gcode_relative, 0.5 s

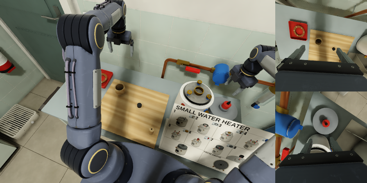R 600 -298 232, 0 0 -100, -85 -52 0, 60. L 582 315 312, 0 0 -100, 7 -100 0, 110. Base. Head 20 56. Camera 41 24 812, 53 19 -83, 34 -94 0

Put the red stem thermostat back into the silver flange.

T1 G91 G1 X-5.3 Y-45.6 Z-63.0 A0.1 B0.0 C4.1 S60.2
T2 G91 G1 X0.0 Y-0.3 Z0.1
